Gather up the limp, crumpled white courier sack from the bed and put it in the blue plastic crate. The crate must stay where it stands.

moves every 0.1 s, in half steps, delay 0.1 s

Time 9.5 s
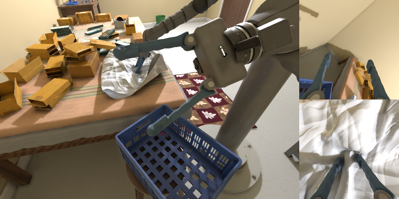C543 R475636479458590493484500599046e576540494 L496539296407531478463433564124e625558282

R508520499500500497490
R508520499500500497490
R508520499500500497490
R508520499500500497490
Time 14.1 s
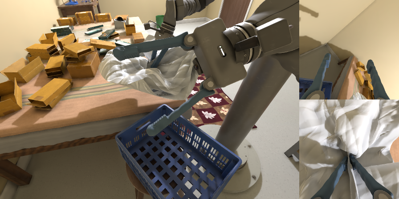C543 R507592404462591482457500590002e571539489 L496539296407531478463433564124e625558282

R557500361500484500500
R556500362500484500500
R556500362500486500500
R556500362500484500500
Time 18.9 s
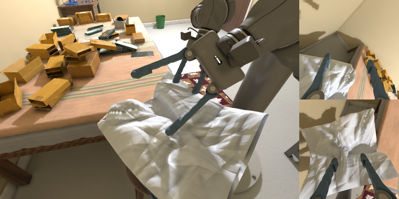C543 R533584364468589468436504577080e568546464 L505558307421560489449444565124e623558282

R448470626490496500500 L545588552507514451500e468508510
R448472626490496500504 L545588552507514451500e466508513
R450472627490496500500 L548588552507514451500e466510516
R450472627490496500503 L548588552507514451500e465510518
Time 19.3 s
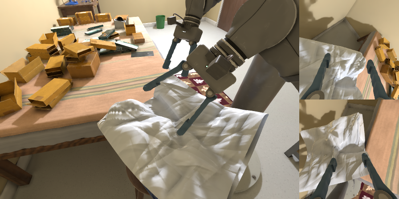C543 R525579384469587462435509575088e571541486 L512572315439579497441457568124e618559284

R450474627490496500500 L548588552507514451500e465510518
R448472626490496500504 L548586552508514452500e462508518
R448472626490496500500 L546586554508514452500e462508518
R450472624490496500504 L548584552507514454500e464508519
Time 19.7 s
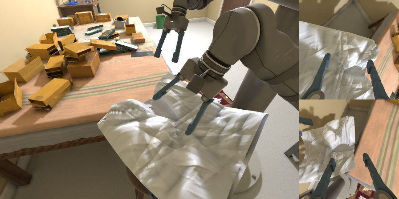C543 R517575404470585457433514573095e578534503 L520586323462592504436470571124e613561287

R452474621490496500500 L546582551507514454500e461506519
R457476609490496500500 L543572546506512458500e465506518
R465480587492498501500 L535558536504510467500
R475486559 L524540525503506477500
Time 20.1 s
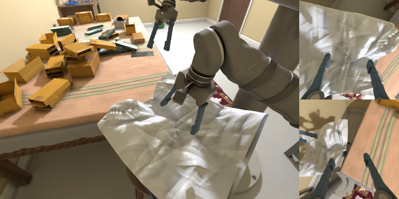C543 R510571422471583451431518570099e585527515 L527598331485598509436483575124e607562290

R486492533497500500500
hold
L502502501
hold
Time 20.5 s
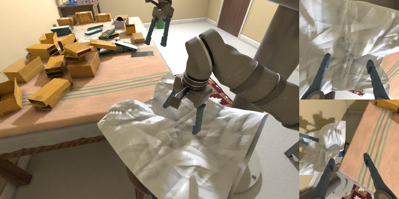C543 R508570426471582450431518570099e586525517 L528601333490599511436486575124e606562290

hold
L500520500
L500542500
L500572500e527514524
L500592500e531516528
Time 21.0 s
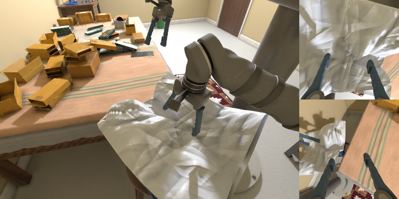C543 R508570426471582450431518570099e586525517 L528606333490599511436486575124e608563292

L500604500e530514527
L500608500e526512522
L501608498e520508517
L500604500e514506514
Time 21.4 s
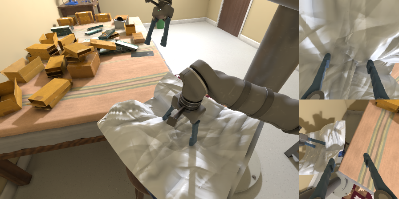C543 R508570426471582450431518570099e586525517 L528623333491599511436486575124e612565296

L500600500e509506515
L500596500
L501592498
L503590500
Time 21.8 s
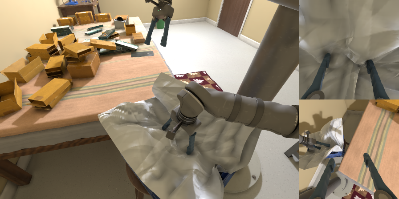C543 R508570426471582450431518570099e586525517 L528638333490599511436486575124e613566298

L502586501
L502582501
L500572500
L500564500e489506520
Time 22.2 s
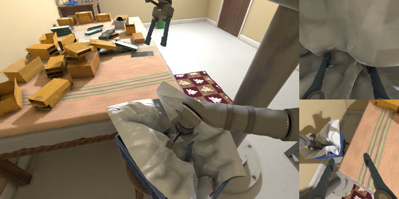C543 R508570426471582450431518570099e586525517 L528651333490599511436485575124e611566299

L503560500e491506521
L503554500
L503538500
hold
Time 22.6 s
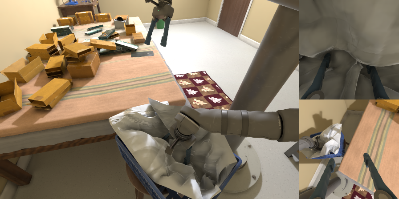C543 R508570426471582450431518570099e586525517 L528660333490599511436485575124e609567302

hold
hold
hold
hold
L501484498
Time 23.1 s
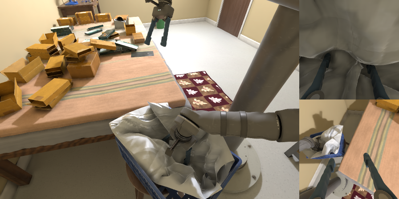C543 R508570426471582450431518570099e586525517 L528660333490599511436485575124e609567302

L500460497497500503500
L498424496498500506500
L494394495498498509500e530494476
L494374492498498509500e532492474
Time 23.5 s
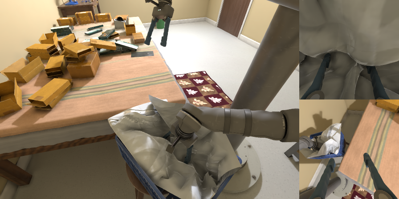C543 R508570426471582450431518570099e586525517 L528651332488599510436484576124e613566299

L494364492498498509500e526492475
L495360491497500510500e519490474
L494358492497498510500e512490476
L495356493498498512500e508492478
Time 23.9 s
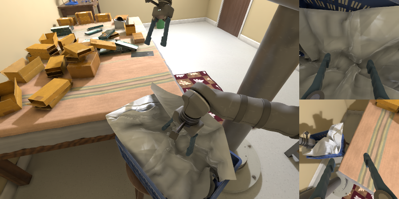C543 R508570426471582450431519570099e586525517 L527629331482598509437482575124e617565295

L495356496497498513500e504492483
L501356506496498517500e506496489
L504358514495498522500e507500498
L509364523495498525500e509504508
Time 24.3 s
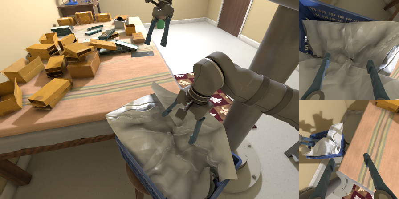C543 R508570426471582450431519570099e586525517 L527607332473596507438477575124e618564293

L511372527495496525500e509506515
L511394527497496523500e505508519
L509418523498498519500e502508520
L506450515498498512500
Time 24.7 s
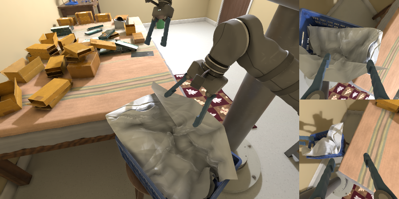C543 R508570426471582450431518570099e586525517 L529589336460592504440471574124e619565296

L502474507
hold
hold
hold
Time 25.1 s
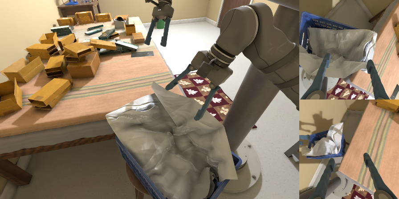C543 R508570426471582450431518570099e586525517 L529585337458591503440470574124e619565297

L514496517497500497500
L532492537497500495500
L558486565495500488500
L576484583493500484500e520534643
L586494594491498482500
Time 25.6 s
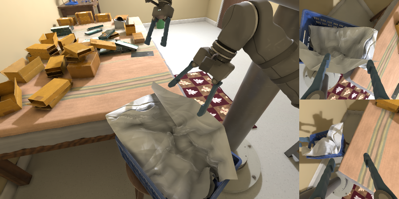C543 R508570426471582450431518570099e586525517 L534584343462592502439473575124e620569308

L586512597491498482500
L576548581493498486500
L559582561
L536608532
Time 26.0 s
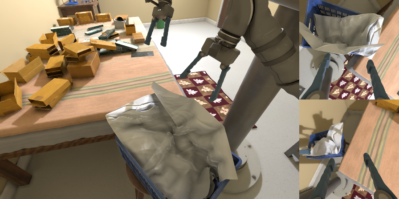C543 R508570426471582450431518570099e586525516 L547587358470595497436482575124e626571320

L511618509
L481608482
L456592459504502498500
L436568442507502495500
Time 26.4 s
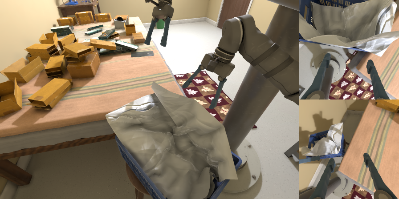C543 R508570426471582450431518570099e586525517 L549605359471596496436484575124e621567302

L425548433508502494500
L422536431509502492500
L421530430508502494500
L422530428508502494500
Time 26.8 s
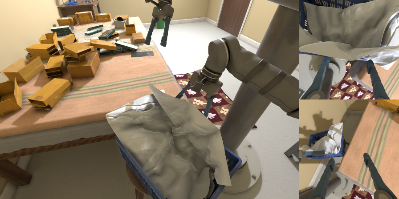C543 R508570426471582450431518570099e586525517 L538613349474597500436483575124e613563290

L427530435506502492500
L447522451
hold
hold
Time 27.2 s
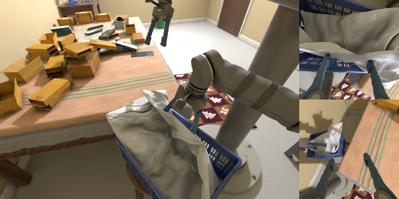C543 R508570426471582450431518570099e586525517 L527618339478598503436483575124e606559285

L497500497
hold
hold
L478520482503500497500
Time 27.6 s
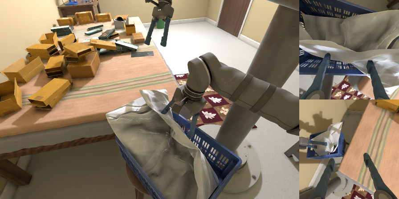C543 R508570426471582450431518570099e586525517 L526618338478597503436483575124e606559285

L461540468504500495500
L456564462e483496499
L470580473504500498500e492504509
L486590486e502510517
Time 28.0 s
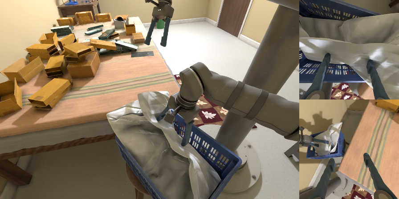C543 R508570426471582450431518570099e586525517 L521626334480598505436483575124e603559285

L495594493e505512522
L502592501
L503586503
L503576503
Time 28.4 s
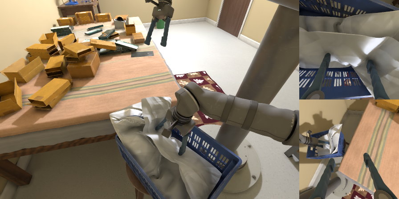C543 R508570426471582450431518570099e586525517 L520640333480598506436482575124e604560288

L502570501
L500564500
L500564500
L503562500
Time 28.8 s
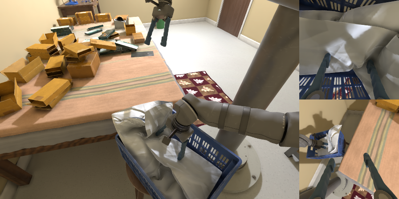C543 R508570426471582450431518570099e586525517 L520651334479598506436482575124e603562291

L503558500
L504544498
hold
hold
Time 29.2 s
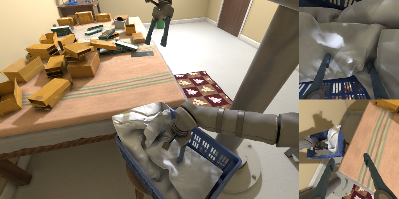C543 R508570426471582450431518570099e586525517 L520657334479598507436481574124e602563293

L504508498497502497500
hold
hold
L503484497500496497496
L502460494503492497490e512498492
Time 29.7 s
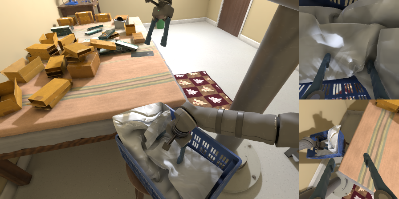C543 R508570426471582450431518570099e586525517 L521658334479598506436482575124e602563293

L503424490504484498500
L505394488507478498490
L503372487507472498500
L503362487508470496486
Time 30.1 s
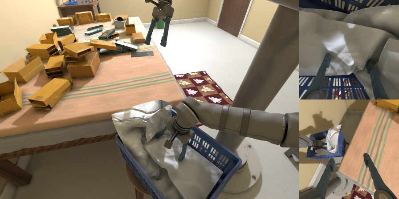C543 R508570426471582450431518570099e586525517 L521646332479598507430480568114e606561289

L498358490510468498500e510488475
L492360494510466498500e503492484
L488380498513462497500e497498497
L485404503513458497497
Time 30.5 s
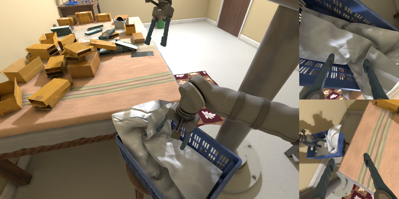C543 R508570426471582450431519570099e586525517 L521624331479597508419478553100e608560285

L482426506513454497500
L481438510514452499500
L480444512514452499500
L477448512515452497500
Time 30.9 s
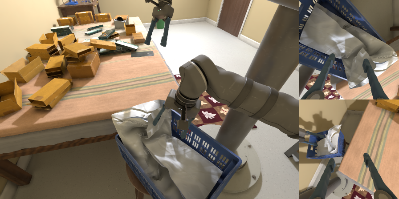C543 R508570426471582450431518570099e586525517 L518611332477597510408475529097e606561288

L473450514515454497500e479514535
L472452516515454497496
L473454517514454499500
L473456517513454497495
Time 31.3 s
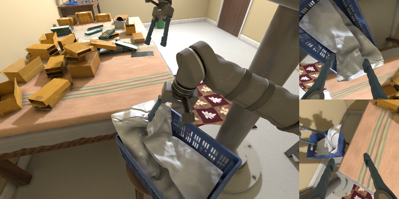C543 R508570426471582450431518570099e586525517 L514603334476596512403475502097e603563293

L472456516513452497500
L472458516514454499500
L472458516514454499500e474510544
L475462515514456499500
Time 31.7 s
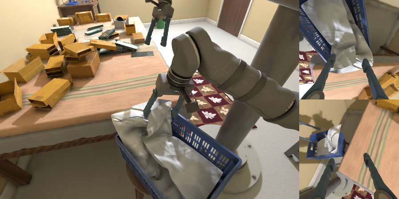C543 R508570426471582450431518570099e586525517 L509596337473596513406477475092e598564299

L479466513511464499500
L484474510508472499497
hold
hold
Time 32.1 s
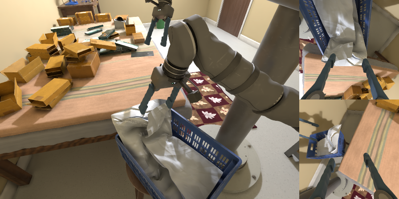C543 R508570426471582450431518570099e586525517 L506591338471595513413480456092e595565304

L499498502500496500500
hold
hold
hold
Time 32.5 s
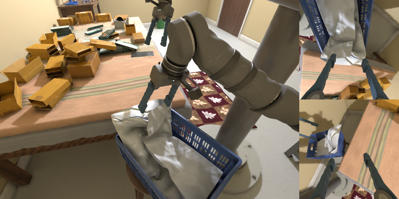C543 R508570426471582450431518570099e586525517 L506590339471595513414480453089e595565304

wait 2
L486502514501498496506
L470506530499496492517
L447512555500492484500
L432520571500488482521
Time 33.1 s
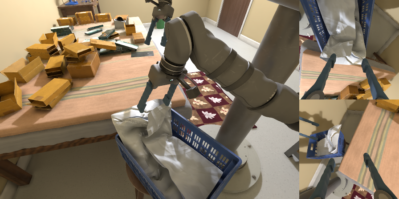C543 R508570426471582451431518570099e586525517 L503591341473596512414482452089e589565308

L434542568498488477500
L447568555495488478500
L470592530492490481500e461488541
L490604510491492485500e487496523
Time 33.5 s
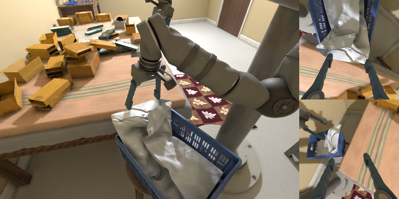C543 R508570426471582451431518570099e586525517 L493598351485598510416492447110e576561318

L505608494493494489500
L514606483495496493500
L522604474
L525600469
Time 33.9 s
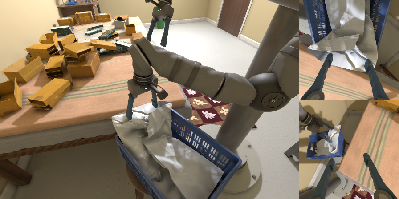C543 R508570426471582450431518570099e586525517 L493615351491599505417495444110e577562318

L529600467
L528596466
L528596469
L528598472
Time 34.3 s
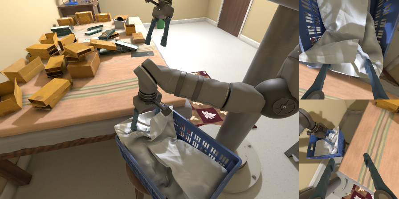C543 R508570426471582450431518570099e586525517 L497629346490599505417495444110e582563314

L526596472
L527596473
L525588476
L521576481
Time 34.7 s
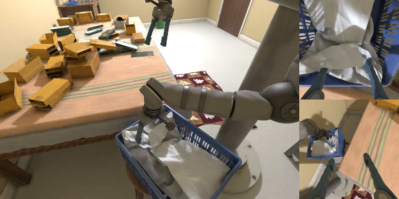C543 R508570426471582450431518570099e586525517 L500644342491599505417495444110e584564312

L514568486
L513564487500500500500
L510560490
L509554492
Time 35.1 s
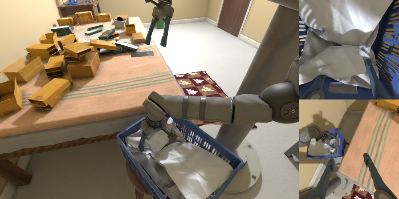C543 R508570426471582450431518570099e586525517 L502654340492599506417496444110e583564313

L508542494
hold
L509520495
hold
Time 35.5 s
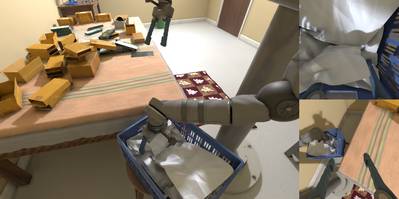C543 R508570426471582450431518570099e586525517 L502658340491599506417496444110e583563313

hold
hold
hold
hold
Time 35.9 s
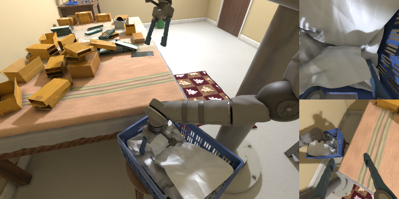C543 R508570426471582450431518570099e586525517 L502659339491599506417496444110e583563313

L507488498
L507466498
L507440498
L503420500
L500402500499500504500
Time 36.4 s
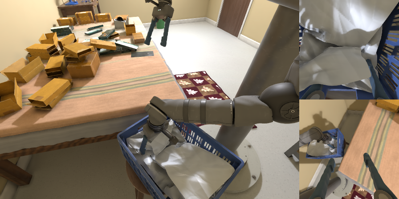C543 R508570426471582450431518570099e586525517 L503653339491599506417496444110e586564311

L500386500499500507500
L498372499500498510500
L498362499500498510500
L501354496500498510500e519502487
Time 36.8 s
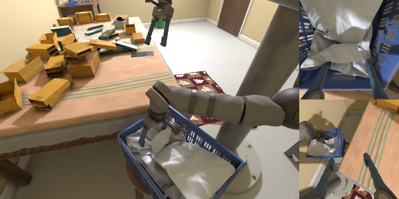C543 R508570426471582450431519570099e586525517 L503635339487599505418492444110e590565307

L507352495498500512503e518502491
L515352491499500514500
L520354488498500519508
L530356483498498522500
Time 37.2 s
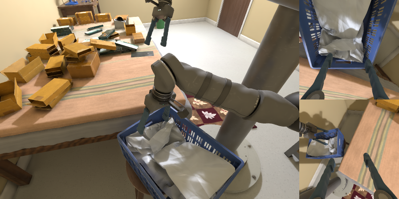C543 R508570426471582450431519570099e586525517 L504612338479598505419486443110e594565304

L535358480495498525512
L539362478495498525500e533502485
L539370478495498525513e529502490
L535390480498498522500e521502494
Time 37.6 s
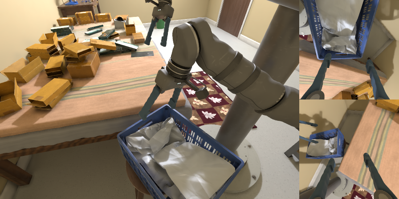C543 R508570426471582450431519570099e586525517 L510589335466594502422473443124e600565301

L528416484499498514500
L518448491500500510500
L507474495499500504500
hold
